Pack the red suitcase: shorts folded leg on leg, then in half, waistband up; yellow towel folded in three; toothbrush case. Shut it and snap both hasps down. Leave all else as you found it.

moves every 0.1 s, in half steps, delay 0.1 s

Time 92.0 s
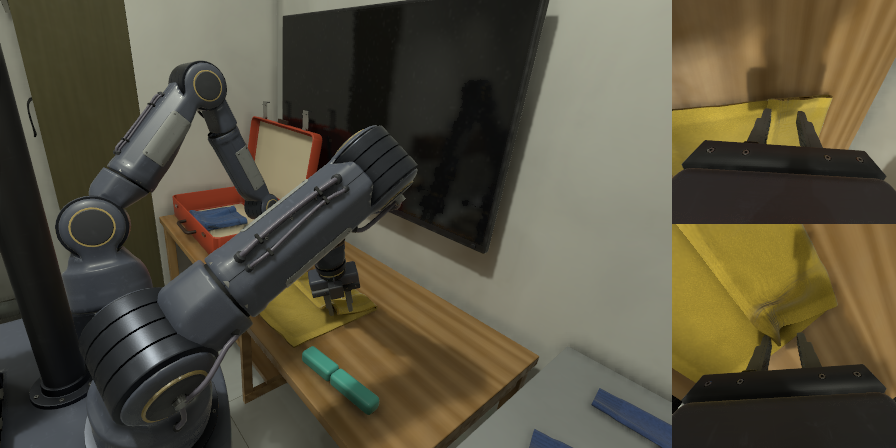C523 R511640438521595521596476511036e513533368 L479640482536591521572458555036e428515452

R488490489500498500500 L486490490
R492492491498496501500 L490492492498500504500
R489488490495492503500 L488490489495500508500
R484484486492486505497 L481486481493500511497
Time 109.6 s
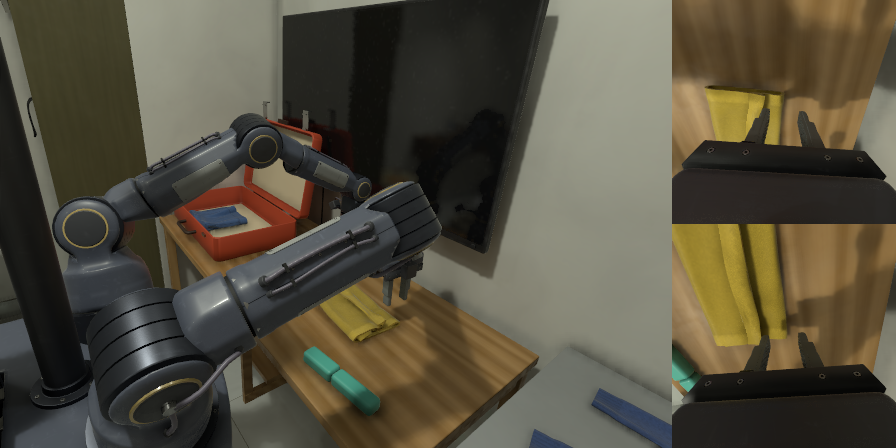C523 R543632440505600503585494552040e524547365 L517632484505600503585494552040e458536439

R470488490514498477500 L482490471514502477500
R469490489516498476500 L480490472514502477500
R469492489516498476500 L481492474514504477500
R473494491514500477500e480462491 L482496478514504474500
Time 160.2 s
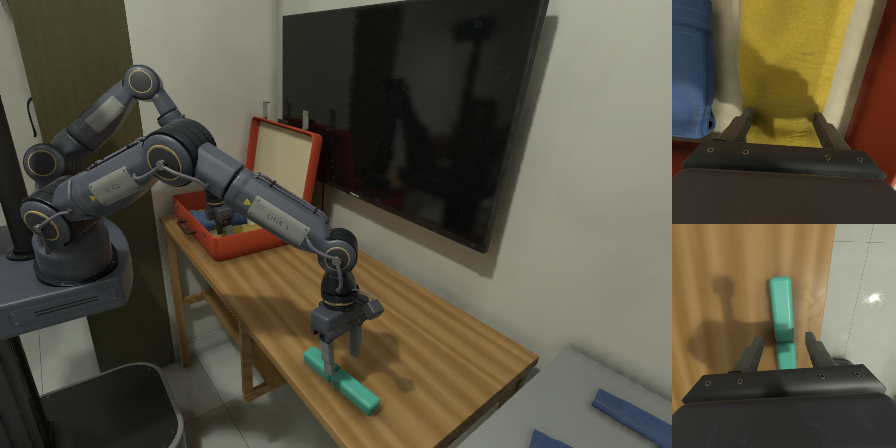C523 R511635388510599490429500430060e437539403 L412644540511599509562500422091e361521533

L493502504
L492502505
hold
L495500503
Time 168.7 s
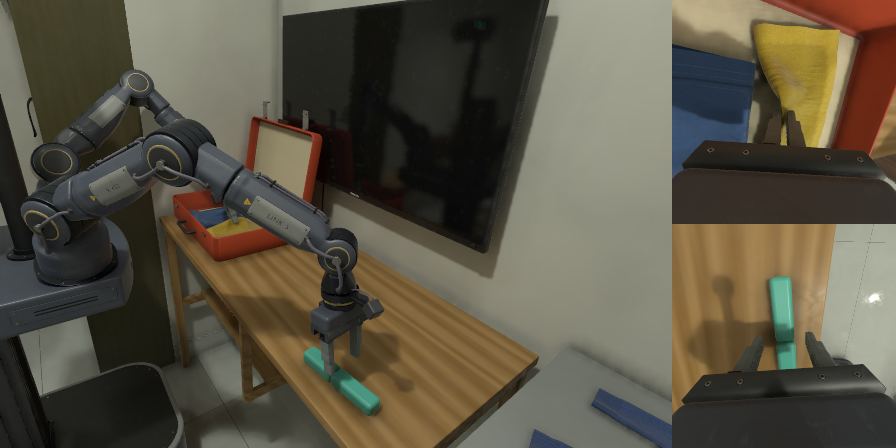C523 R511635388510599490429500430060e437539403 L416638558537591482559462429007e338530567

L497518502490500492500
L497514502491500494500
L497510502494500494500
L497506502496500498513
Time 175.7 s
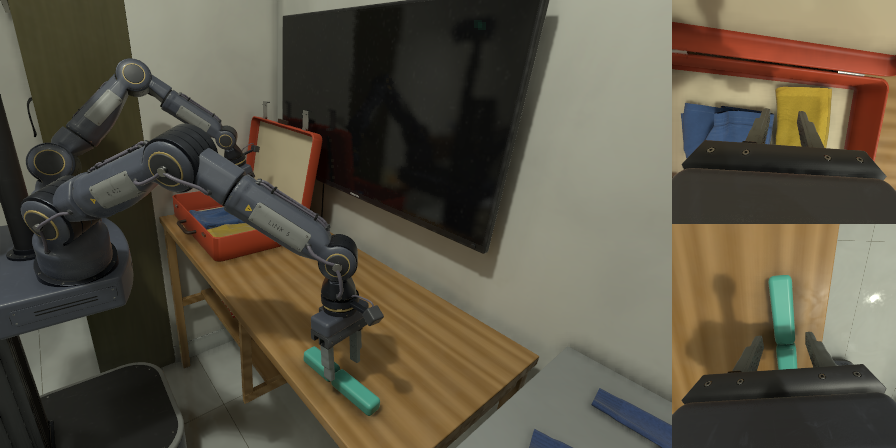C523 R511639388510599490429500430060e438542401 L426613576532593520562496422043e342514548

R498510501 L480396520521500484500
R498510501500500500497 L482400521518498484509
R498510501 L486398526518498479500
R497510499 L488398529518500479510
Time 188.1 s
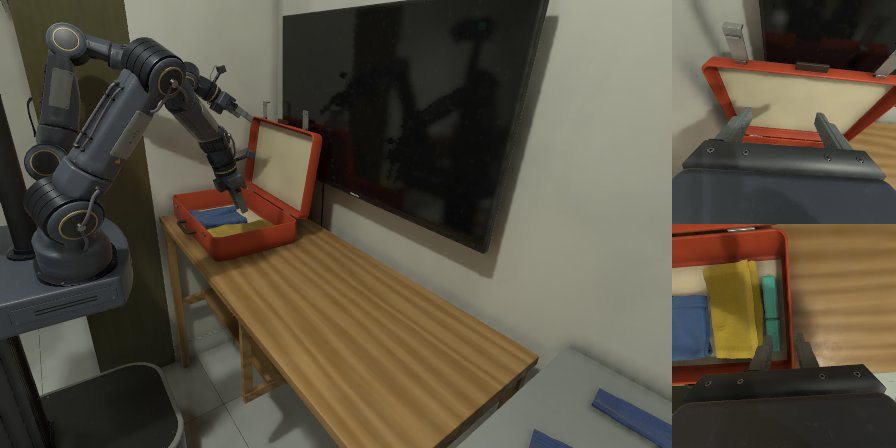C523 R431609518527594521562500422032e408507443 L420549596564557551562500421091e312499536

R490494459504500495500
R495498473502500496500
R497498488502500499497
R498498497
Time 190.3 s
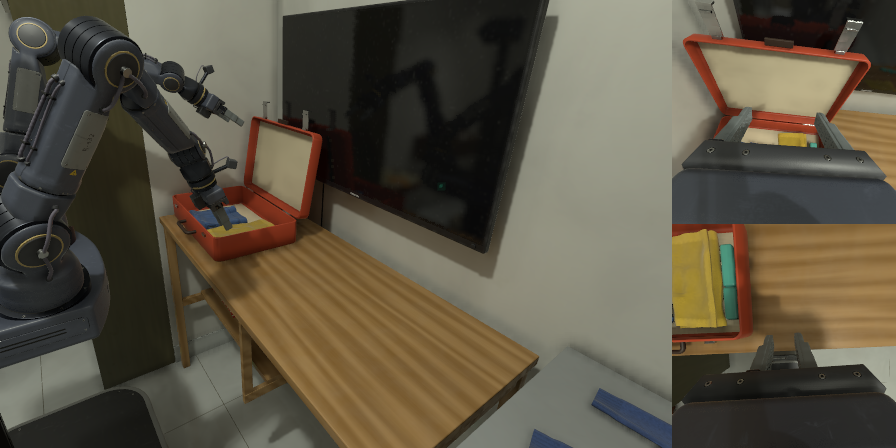C523 R430608484529593524564500423029e407504410 L418549569563557552564500423091e311499507

hold
L503496505
L510490512
L519484523502502499500
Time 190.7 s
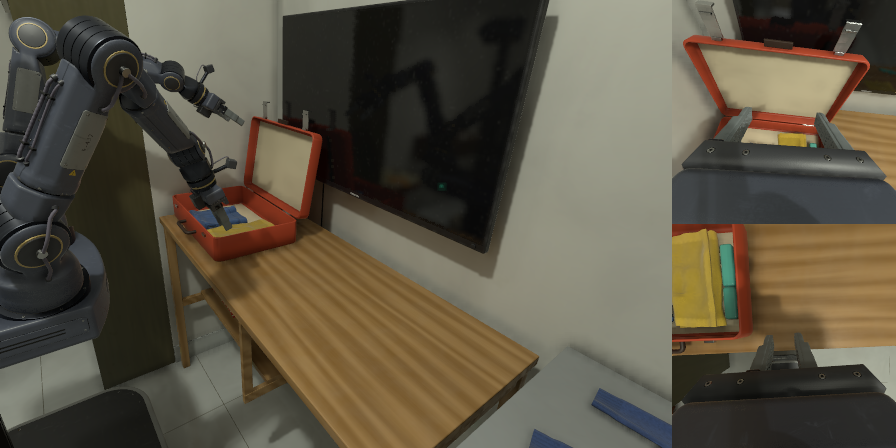C523 R430608484529593524564500423029e407504410 L419549570563557552564500423091e312499507

L530480536
L544478550501502497500
L553476561502504496500
L558482565502504496500
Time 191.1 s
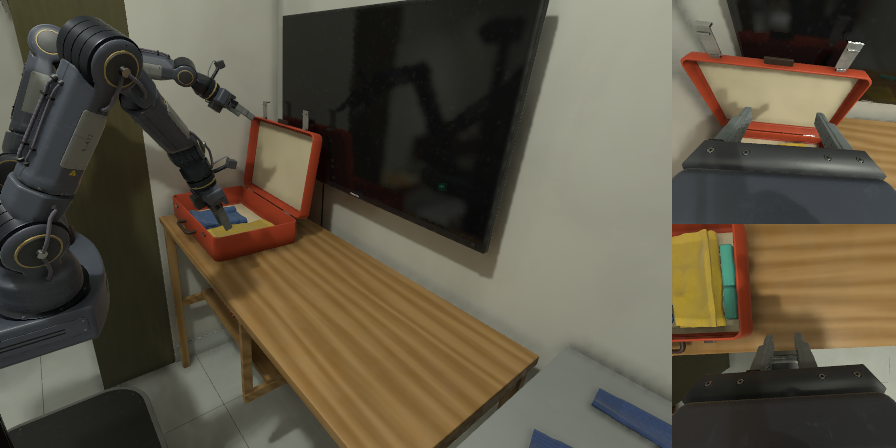C523 R430608484529593524564500423029e407504410 L428544581565556552562500422091e321504514

L561488563
L562498560502502496500
L562504560
L554508551
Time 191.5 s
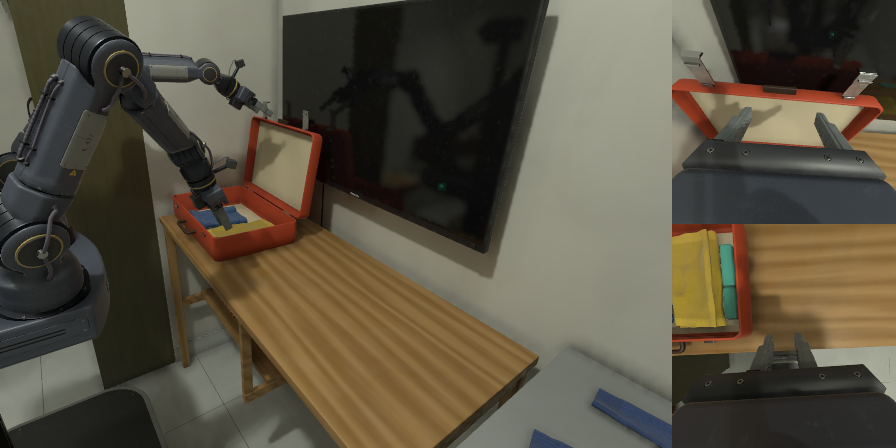C523 R430608484529593524564500423029e407504410 L442544595567554551561500420091e336515524

L544508539
L528506525503500498500
L516504514
hold
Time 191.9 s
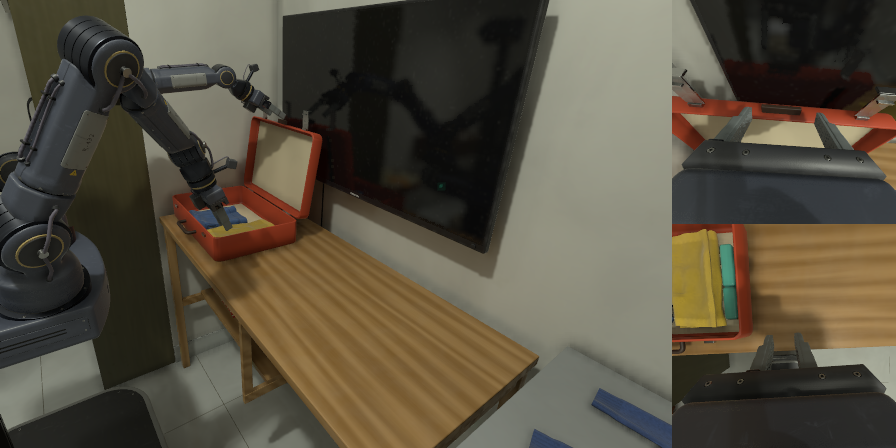C523 R430608484529593524564500423029e407504410 L449546601567553551560500420091e345524528

hold
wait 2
L499498498
L500496496
hold
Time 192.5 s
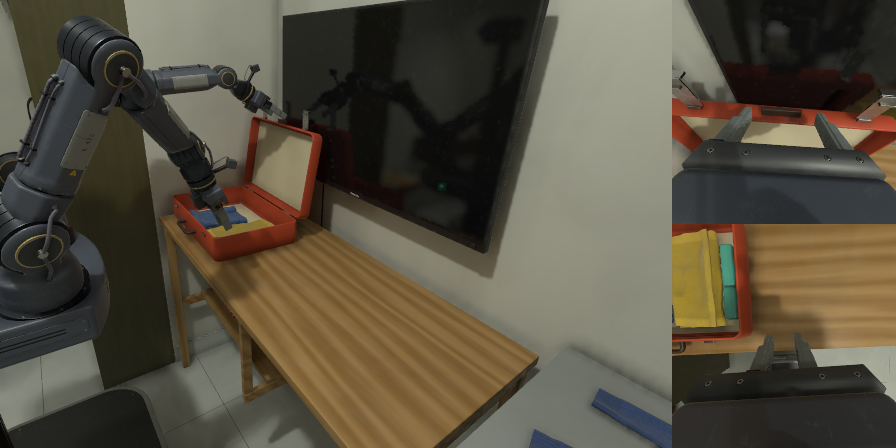C523 R430608484529593524564500423029e407504410 L450546601567553551561500420091e345524527

hold
L499498498
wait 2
L500502500
L502504503500500500495
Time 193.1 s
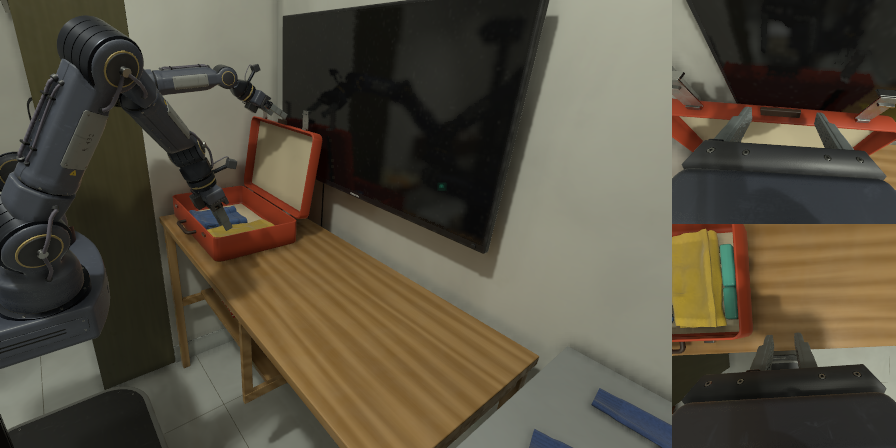C523 R430608484529593524564500423029e407504410 L450546601567553551561500420091e345524527

L505510508
L509516511500500500491
L513518513
L514516510
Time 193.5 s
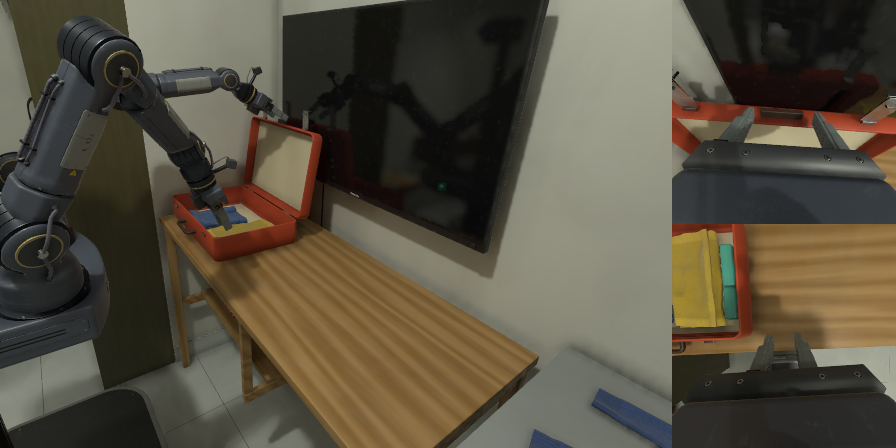C523 R430608484529593524564500423029e407504410 L452549603567553551561500420082e349529529

L510510508
L505506504
hold
L499498498502500499497
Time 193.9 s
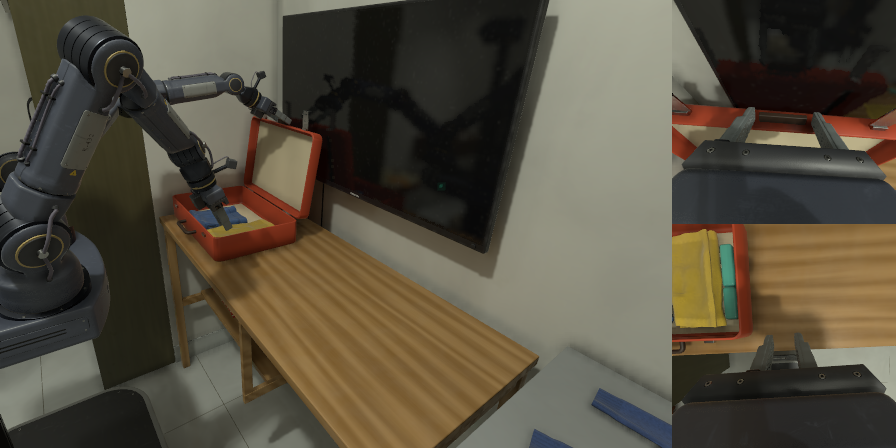C523 R430608484529593524564500423029e407504410 L454552605567553551561500420082e351532530

hold
L498498497
hold
hold
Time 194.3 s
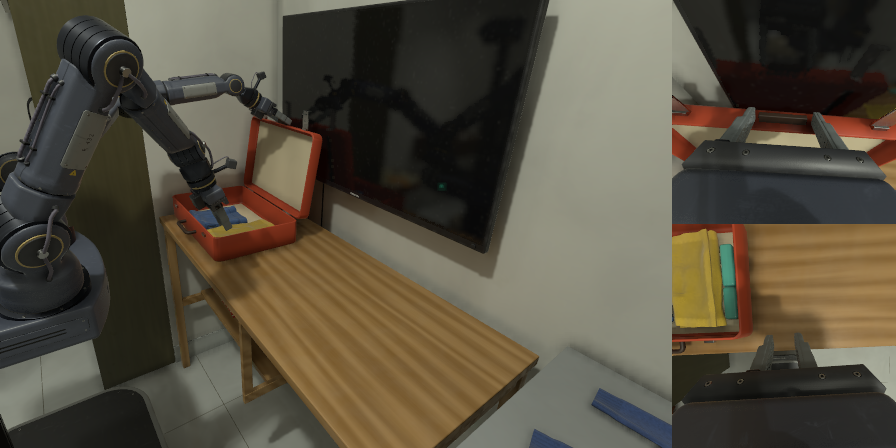C523 R430608484529593524564500423029e407504410 L454552605567553552561500420079e351532530

hold
L499498498500500500495
L499500498
L499500498500500500494
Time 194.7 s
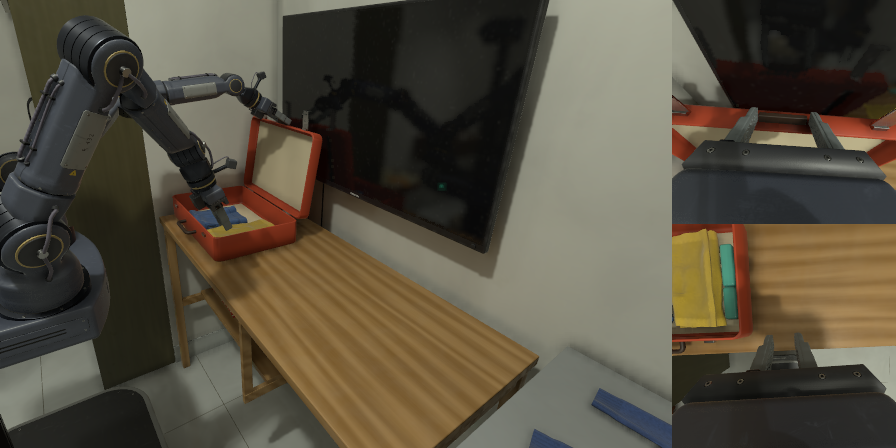C523 R430608484529593524564500423029e407504410 L454552605567553552561500420074e351532530

hold
L500498496499500498494
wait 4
L495496492
L488494484498500501500
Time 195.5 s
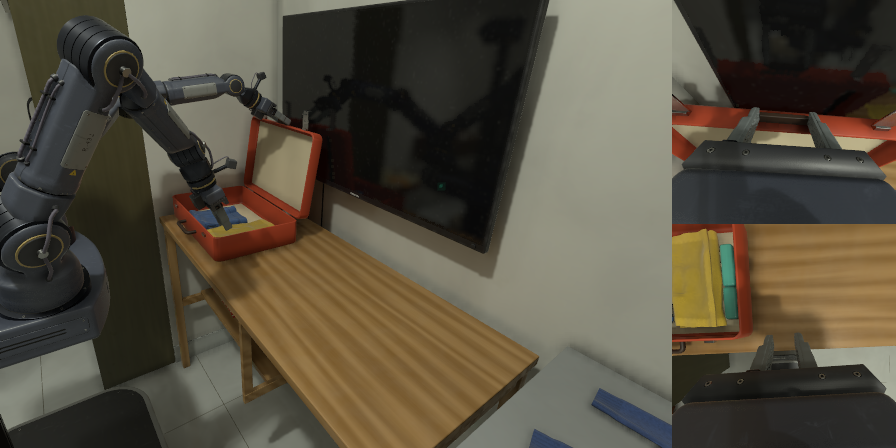C523 R430608485529593524564500423029e407504410 L454552606567552552561501421070e350531530

L474492474497500502500
L461490465495500503500
L448490455494500506500
L435492446494500509500
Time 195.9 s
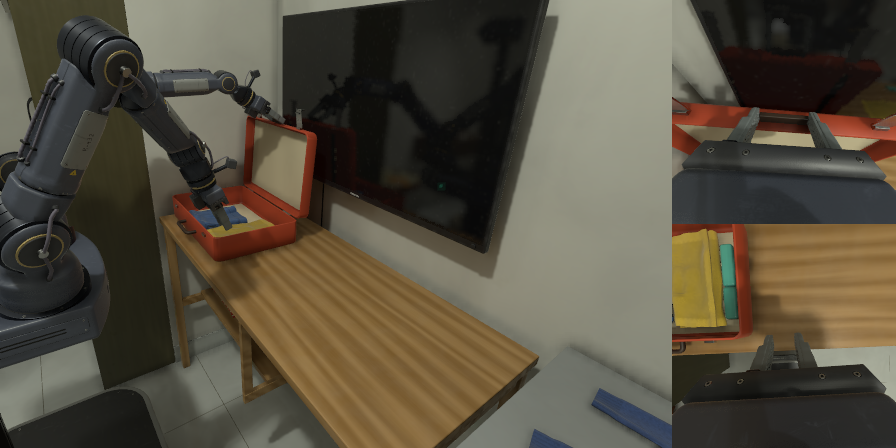C523 R430608485529593524564500423029e407504410 L446550600566555550560500420070e341521527

L430496442494500509500
L429502441492500510500
L429506441492500510500
L432512441491500513500
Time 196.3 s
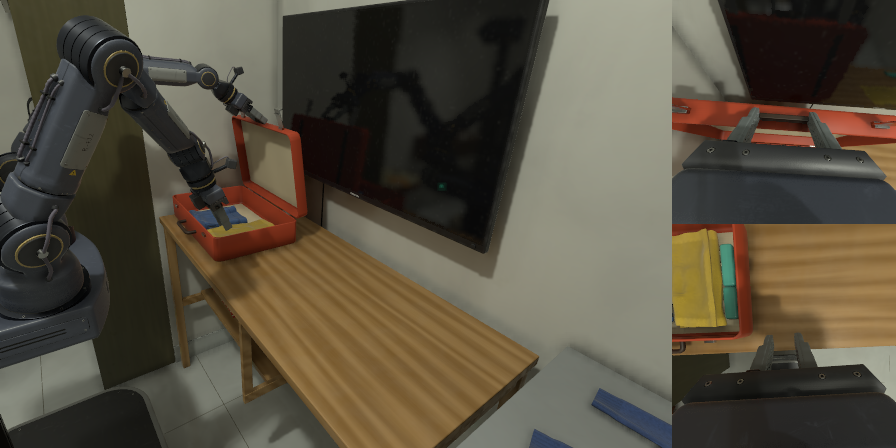C523 R430608484529593524564500423029e407504410 L431551589563561548560500420070e327509520

L433516443490500514500
L434520445490500514500
L437526445490498514500
L438530447488500515500
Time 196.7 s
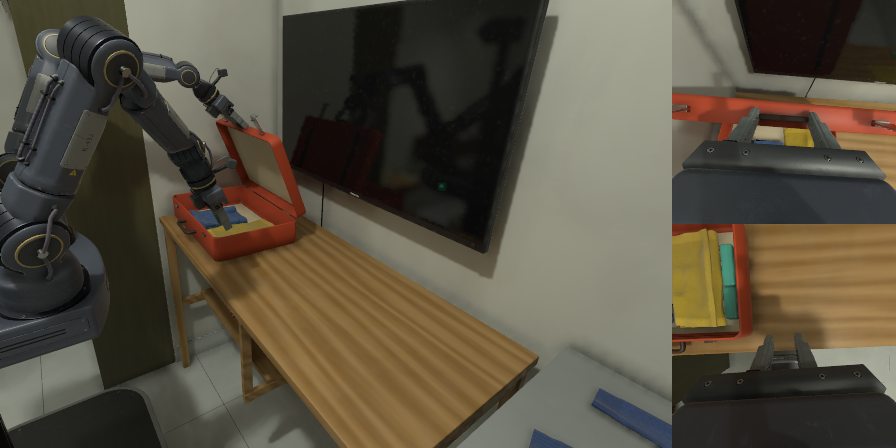C523 R430608485529593524564500423029e407504410 L417556578557570543561500420070e316503515

L447528453490500514500
L460522464493500511500
L474514474495500508500
L485508481496500505500
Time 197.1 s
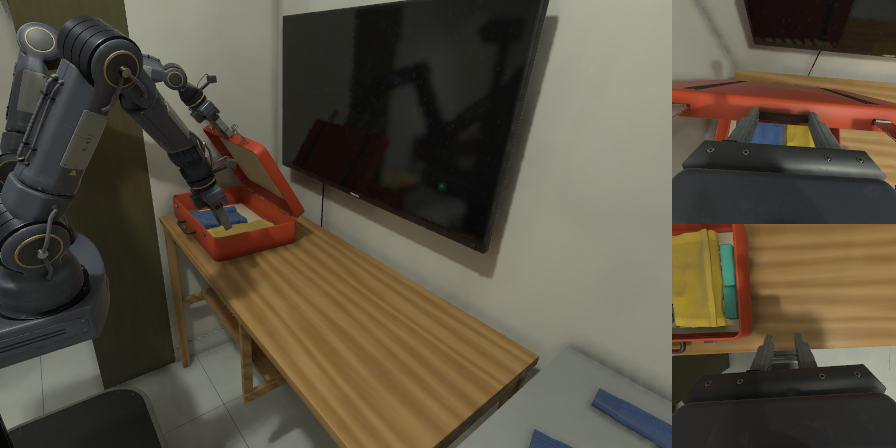C523 R430608485529593524564500423029e407504410 L408561571551576539560500420070e310501512

L494502487
hold
hold
hold
L496500490499500503500
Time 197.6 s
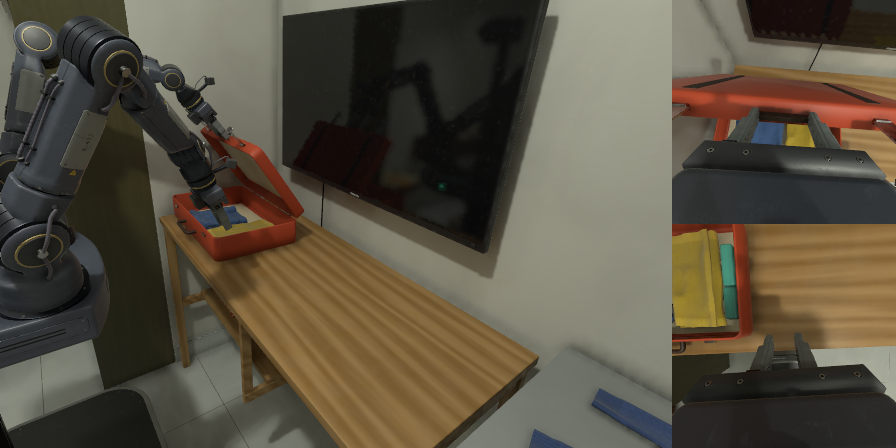C523 R430608485529593524564500423029e407504410 L407562570551577538560500420070e309501512

L490504485498500504500
L481514477494500506500
L472522471494500509500
L463532464491500513500
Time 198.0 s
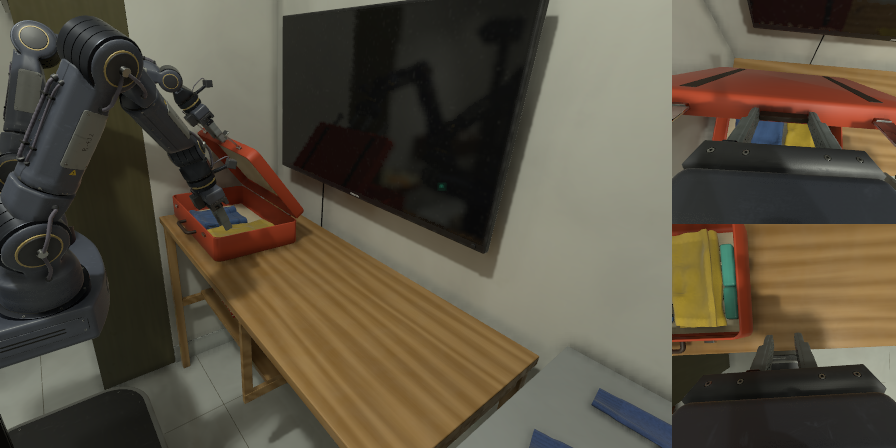C523 R430608485529593524564500423029e407504410 L403566567547580536561500420070e307500511

L458542460490500514500
L457548459490500514500
L455554460490500514500
L458560460490500514500
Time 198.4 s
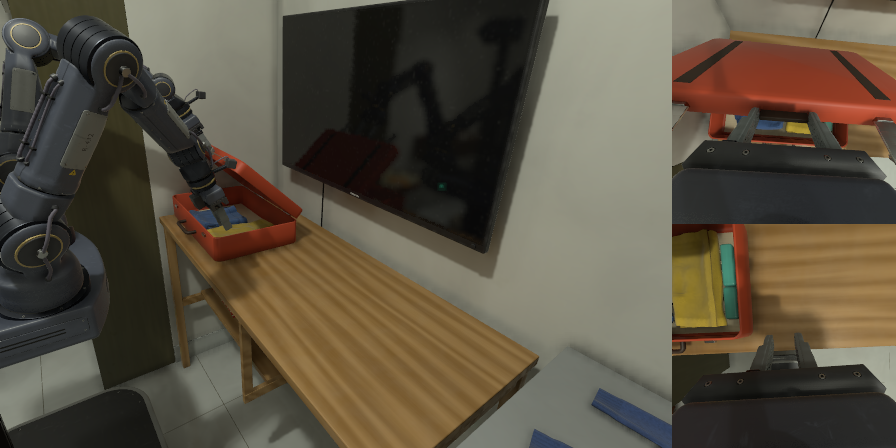C523 R430608485529593524564500423029e407504410 L393577560539587530561500420070e304500509

L462562463491500513500
L464564466491500513500
L469566470490500511500
L473568472492500510500
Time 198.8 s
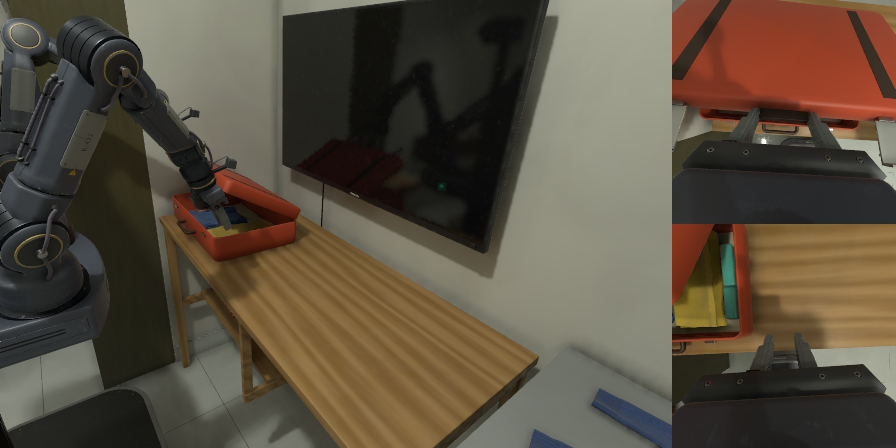C523 R430608485529593524564500423029e407504410 L385591553532592524561500420070e304500510

L474572474494500509500
L479570478494500509500
L482570478494500509500
L488564484495500508500
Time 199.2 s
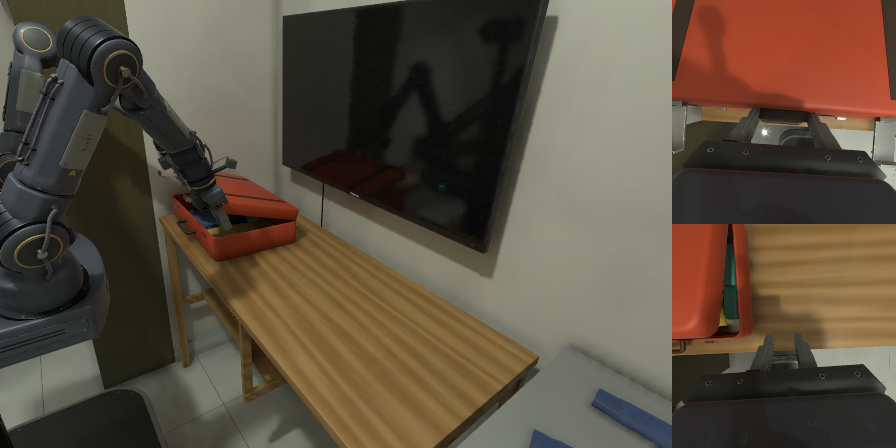C523 R430608485529593524564500423029e407504410 L380607549526594520561500420070e309502513

L491556486496500505500
L495548489498500504500e527516523
L496542490498500504500e526516522
L497534492498500504500
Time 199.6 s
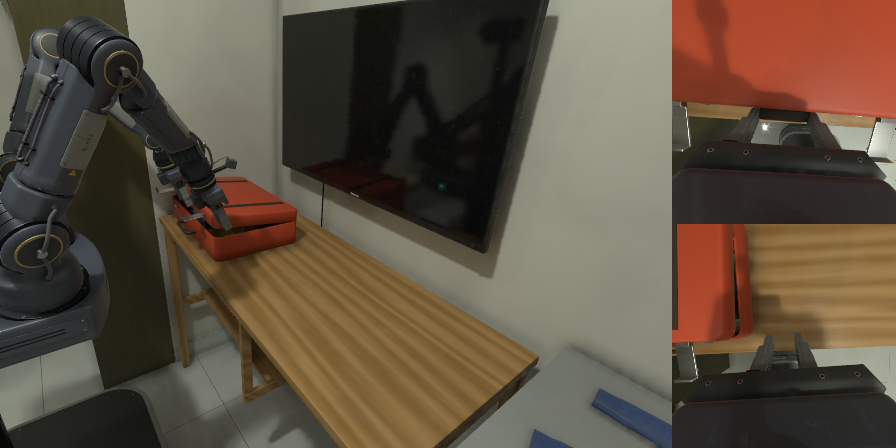C523 R430608485529593524564500423029e407504410 L378618548523596518561500420070e315504517

L500526493
L501520494
L501512494498500501500
L501504494
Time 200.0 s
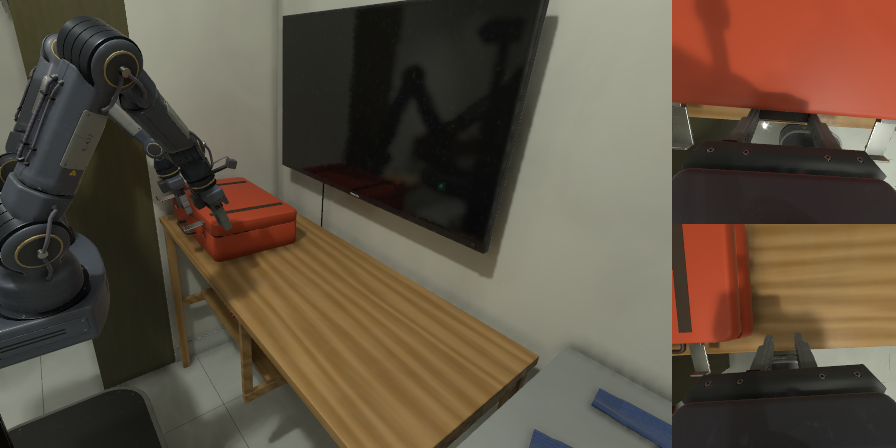C523 R430608485529593524564500423029e407504410 L377624548523596517561500420070e318506519

L502500496
hold
hold
L502498496500500500514
hold
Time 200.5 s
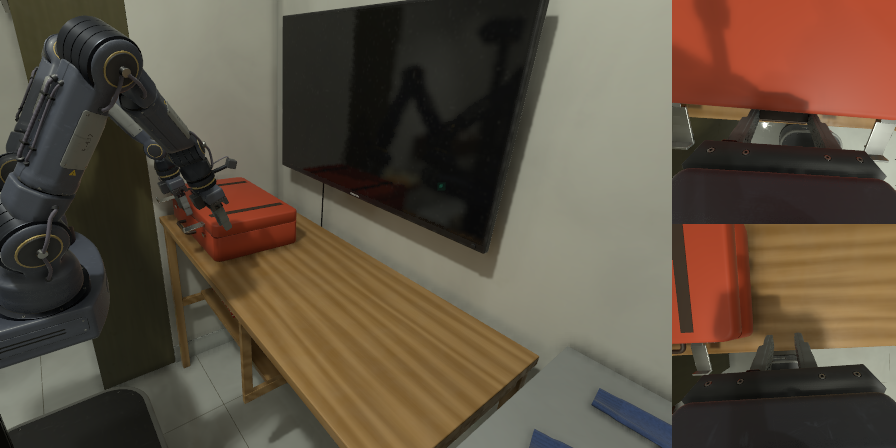C523 R430608485529593524564500423029e407504410 L377624548522596517561500420070e319506519

hold
hold
hold
hold
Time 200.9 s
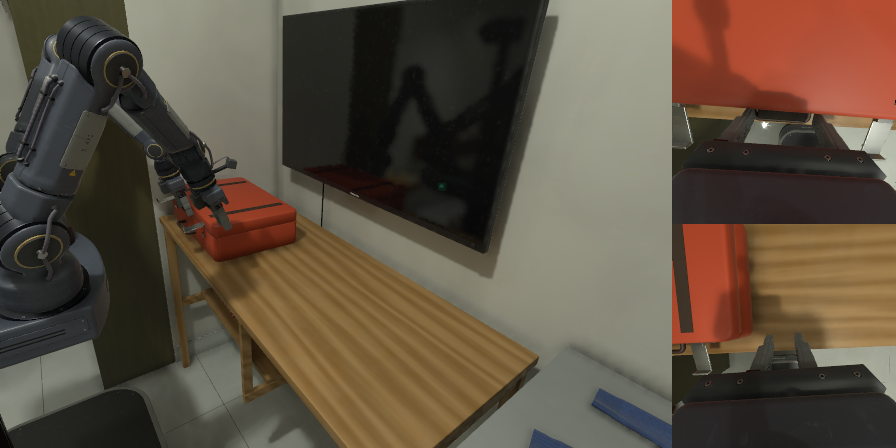C523 R430608484529593524564500423029e407504410 L378624547522596517561500420084e319506519

hold
R496498500 L498490497
R490498504500500500497 L494482494
R479498508 L489470490
R471498514500502500500 L486460490
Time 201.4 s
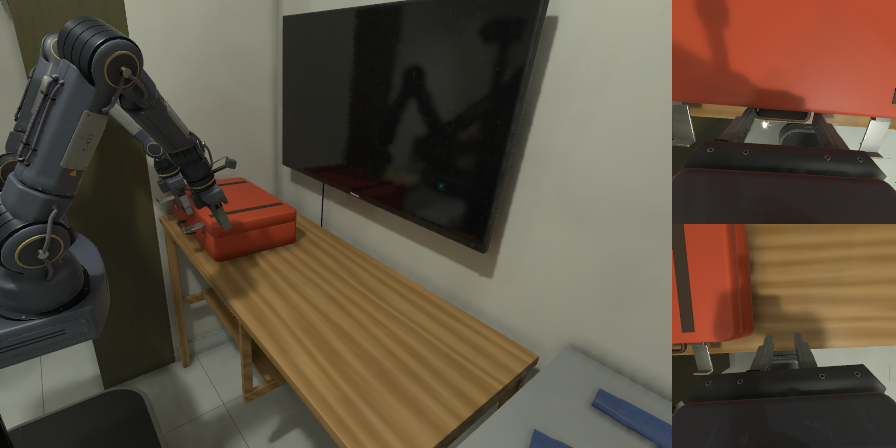C523 R429608485529593524564500423029e406504411 L377621546522596517561500420084e316505517

R461500517 L489454490
R456500523500502500497 L497454495497500499494
R452500526498502501500 L517460504493500493500
R453498527498504501497 L536468512490500485500
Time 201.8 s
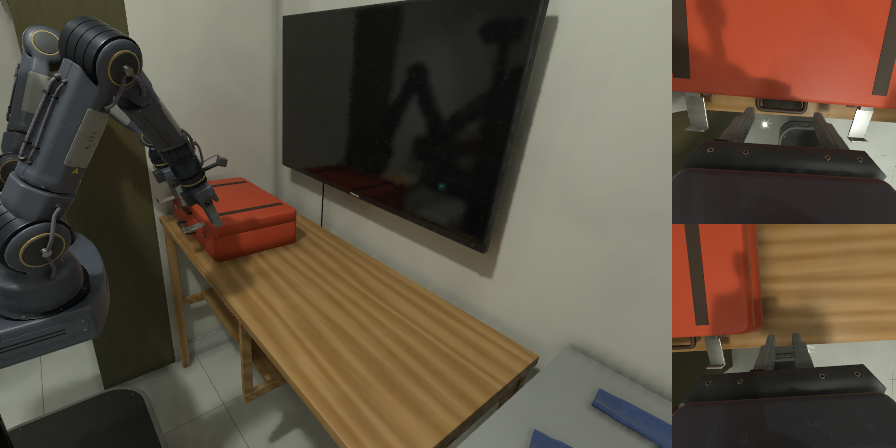C523 R420608490529593523562500422023e404504417 L376612545523596516561498421084e309502514

R454498529 L558476520489498483500
R454500529501502502497 L572480523489498483500
R454502532 L575486521489500483494
R455504533500500500497 L572492516489500483500
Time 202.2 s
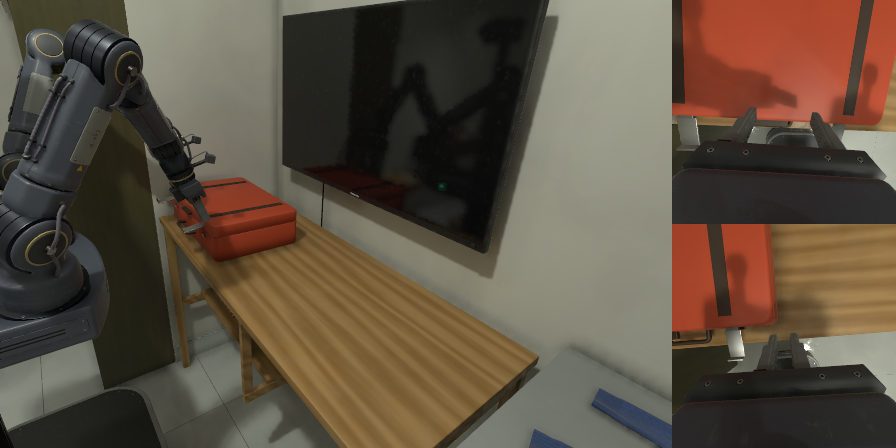C523 R410609496528593522561500420017e401505424 L389607550535593508560484422072e312506520

R450508534 L572496509488500484494
R451512536498500501497 L572500502489500486500
R455516533 L573506496489498486494
R460520530501500502497 L571510493487498487500
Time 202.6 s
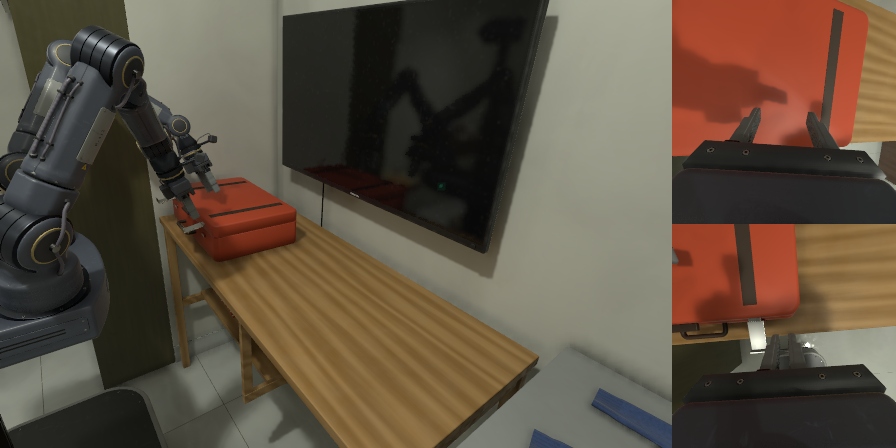C523 R400611505528594521561499421011e397507434 L405607552545589500558471424060e319512528

R465522527501500502500 L566512492487498487494
R474524523500500500497 L557514492490500488500
R483526518500500500500 L542520495494500490494
R490526511e504518526 L526524500497500495500
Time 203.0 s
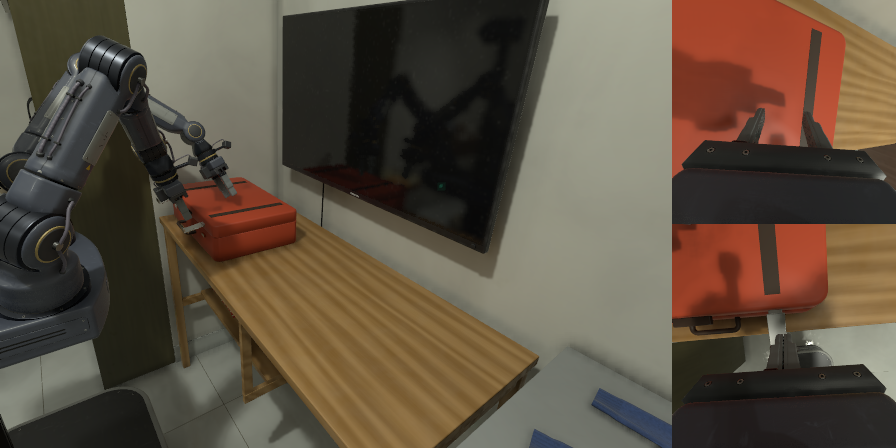C523 R393616511528594521561499420000e394511442 L419610551552585492555459427048e325520534

R496520505e508514516 L514520500499500498494
R498512501e504508510 L506514498
R500506500e500504504 L501512497502500499494
L501516497
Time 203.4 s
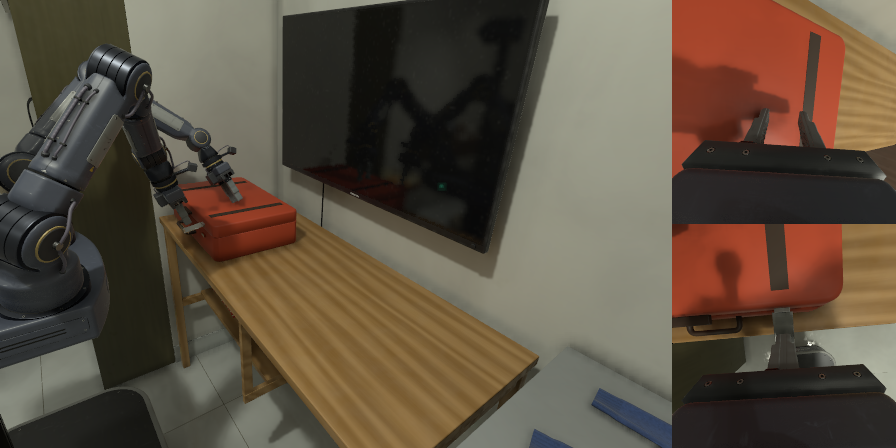C523 R392620512528594521561500420000e394513444 L421614552553584492555458428036e327522535

L504516495500500500494
L503518493
L506516491497502499494
hold
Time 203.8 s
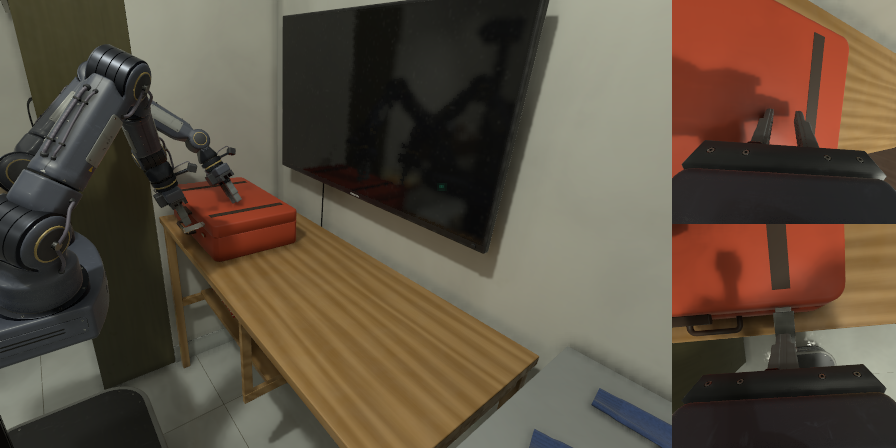C523 R392620512528594521561500420000e394513445 L420615553553584493556459428025e327522536

L509514487497502499494
hold
L511512484496502498494
hold
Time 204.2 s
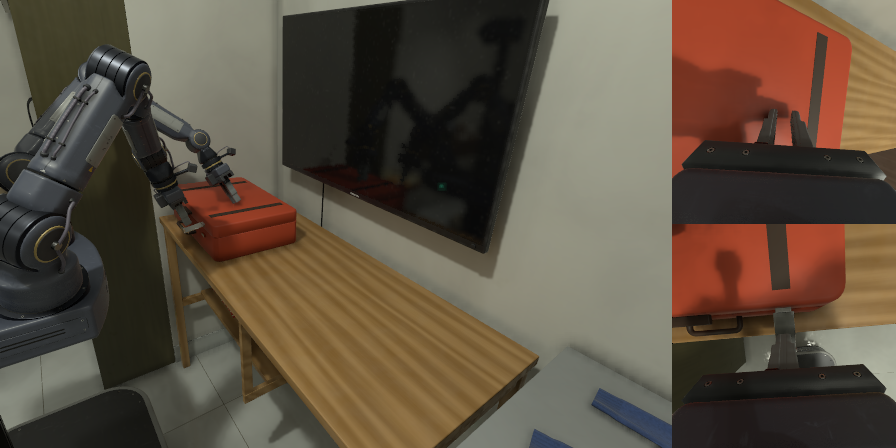C523 R392620512528594521561500420000e394513444 L420615553553585493556459428014e328522536

R502498496 L510512482496502498495
L508510483
R502498496 L508512483497502499497
hold
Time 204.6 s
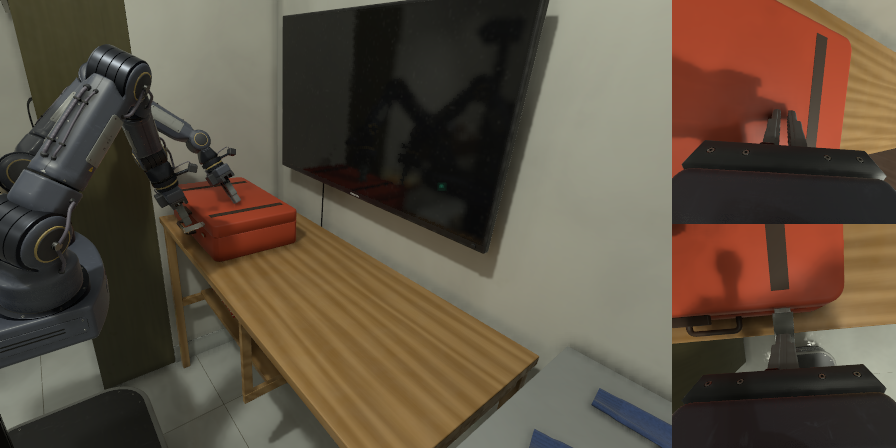C523 R393620512528594521561500420000e395513444 L420615553553584493556459428004e328522536

L506508484496502498497
hold
R500506496 L504508491
R498516497 L500508493
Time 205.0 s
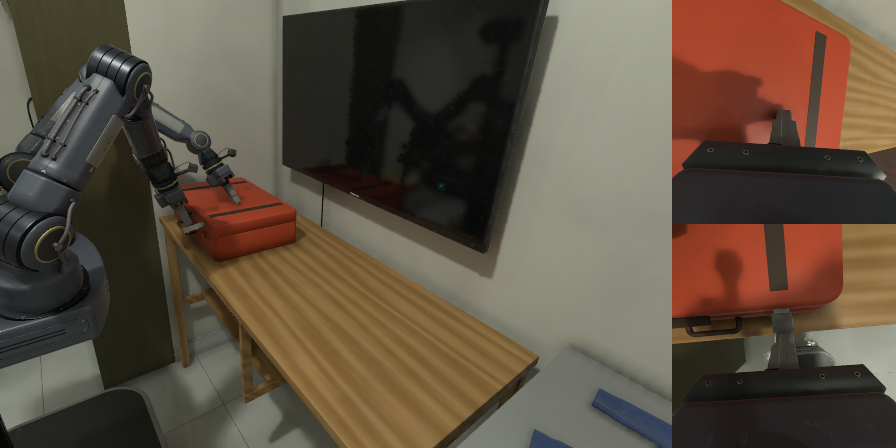C523 R393620512528594521561500420000e395513444 L421616552554584492555458428000e328523536

R498524497
R499524498
R502522499
R503522501
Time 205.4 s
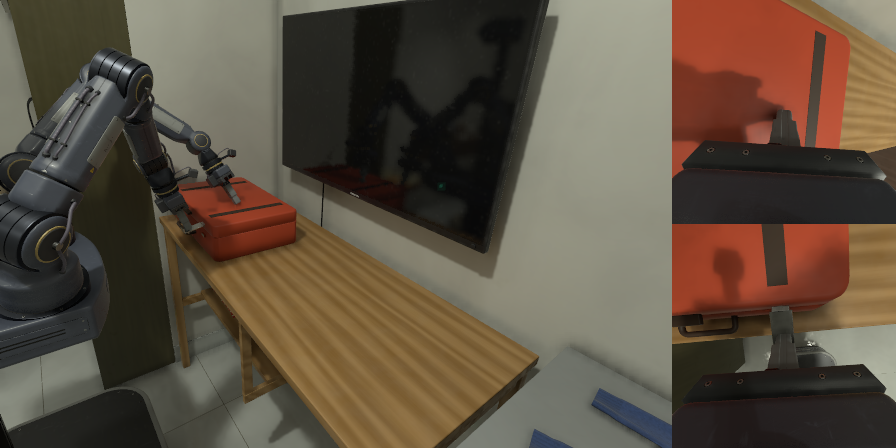C523 R393625512528594521561500420000e394515447 L421616552554584492555458428000e327523537

R506522501
R507522503 L500508496
R509522504
R511520507
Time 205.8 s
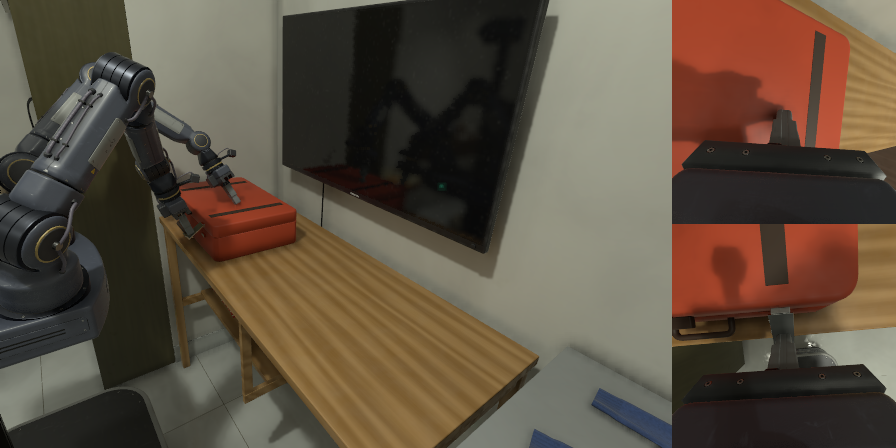C523 R394629513528594521561500420000e394517450 L421616552554584492555457428000e327524537

R511520507
R514520508
R514518508
R514514508
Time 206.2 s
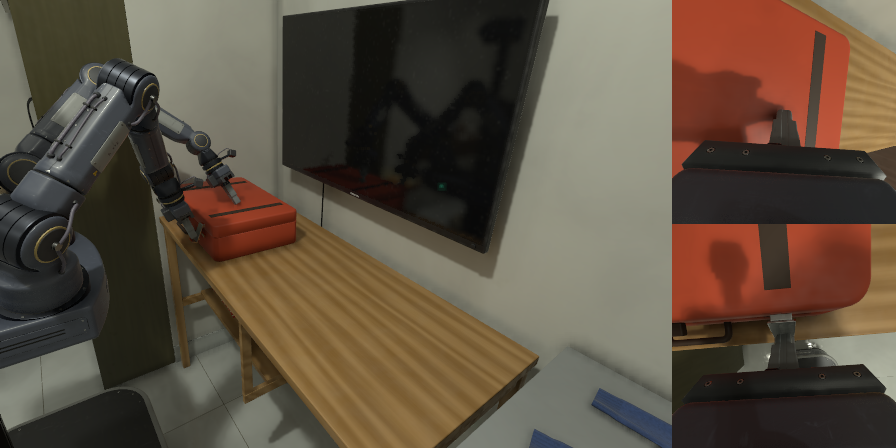C523 R396633514527594521561500420000e395520452 L421616552554584491555457428000e327524537

R514508508 L498506494501500502500
R514504508
R510502505
R508500505
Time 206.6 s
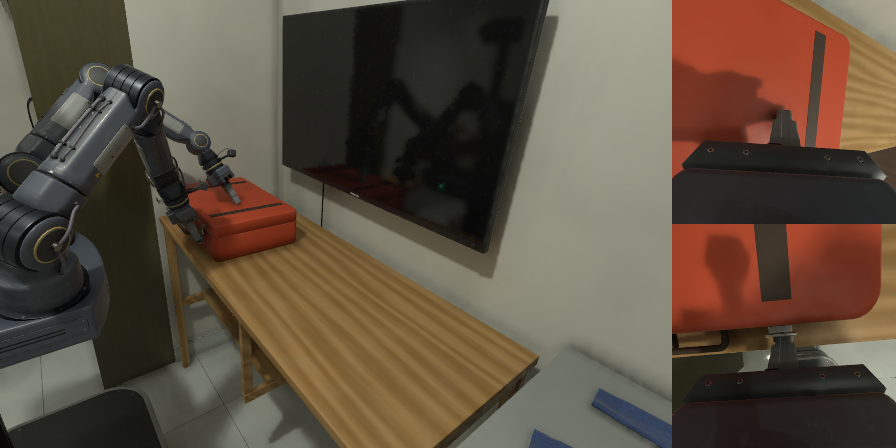C523 R398635516527594520561500420000e396522454 L421616552554584492555458428000e327523537

R509498506
R510498505
R513498506
hold
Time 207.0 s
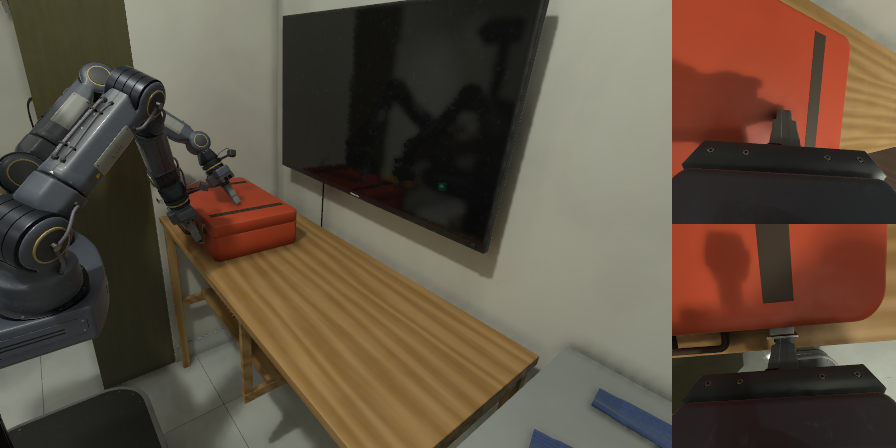C523 R398636516527594520561500421000e396522454 L421616552554584492555458428000e328523537

hold
R508496502 L500504496
R503494498503500498500 L498500494
R493490493 L497492495
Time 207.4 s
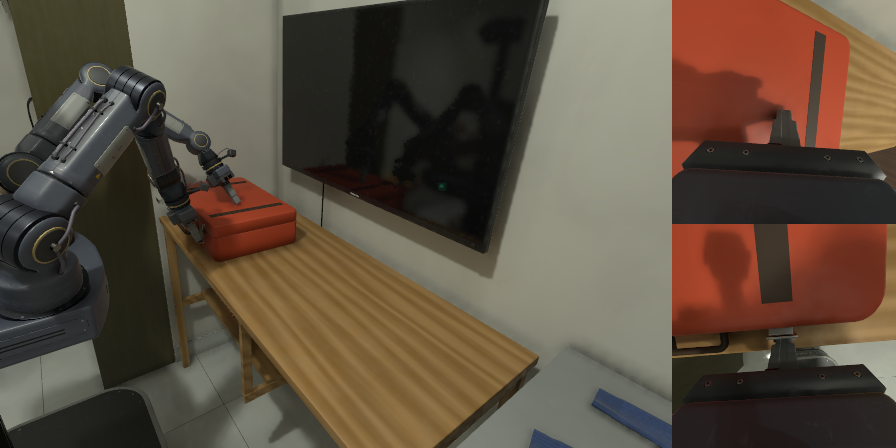C523 R398635516526594520561500421000e396522453 L421616552554584492555458428000e328523536

R484486486 L497484495
R475474480 L493476497501500502500
R475462480 L488472500504500502500
R479456482 L482474502505500504500
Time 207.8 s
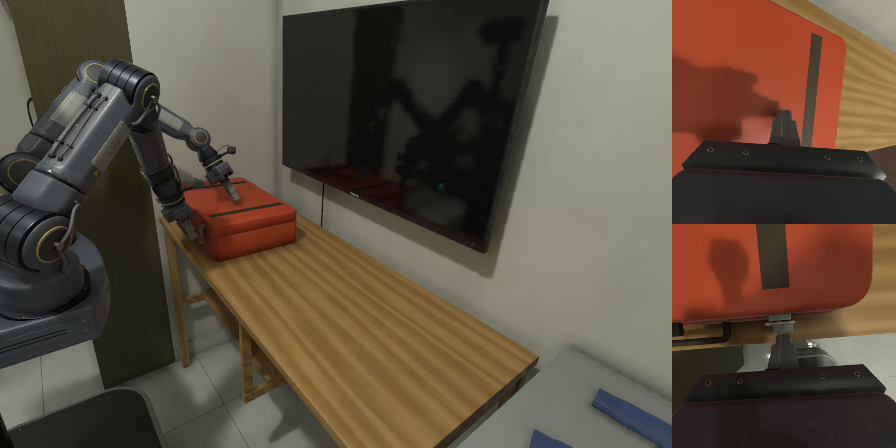C523 R394630513527594521561500421000e393517450 L420612552553585493555459427000e326520534

R484456486 L479476504508500505500
R489460490 L478482507508500505500
R493466493 L480486506506500506500
R496474493 L485490502
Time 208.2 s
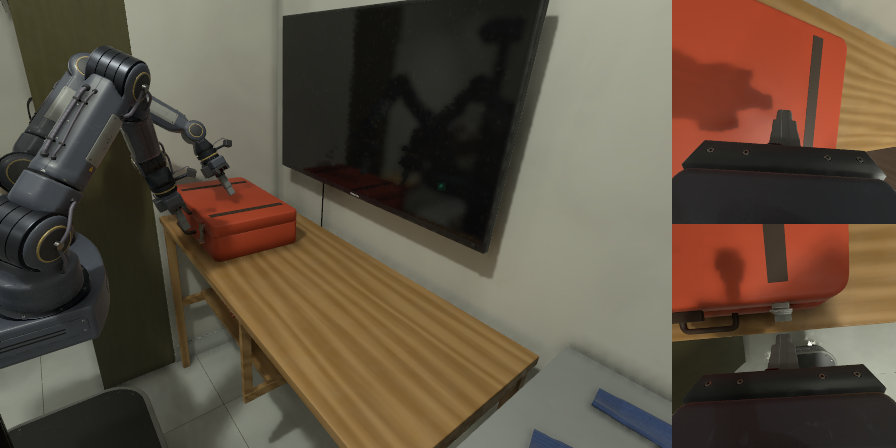C523 R391622511527594521561500421000e393513445 L415608554550587497557465426000e324516531

R500484496 L491492501
R499494498
R499498498
L499500498
